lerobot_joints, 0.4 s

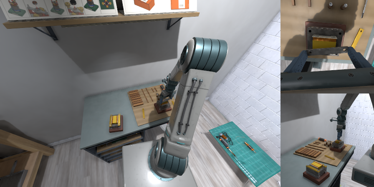R joints 26 24 5 120 -3 35 -37, 456 -161 132, 1 0 -100, 30 -95 0, 96. Torso joints 587. Base. Camera 2 137 748, 67 -11 -73, -17 -99 0
{"j1.pos": 26.5, "j2.pos": 24.5, "j3.pos": 5.0, "j4.pos": 120.0, "j5.pos": -3.3, "j6.pos": 35.2, "j7.pos": -36.6, "grip.pos": 87, "t1.pos": 587.5, "forward.pos": 0.0, "left.pos": 0.0, "turn_left.pos": 0.0}

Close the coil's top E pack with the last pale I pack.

{"j1.pos": 25.5, "j2.pos": 24.1, "j3.pos": 2.4, "j4.pos": 126.2, "j5.pos": -1.4, "j6.pos": 29.6, "j7.pos": -29.6, "grip.pos": 85, "t1.pos": 587.5, "forward.pos": 0.0, "left.pos": 0.0, "turn_left.pos": 0.0}
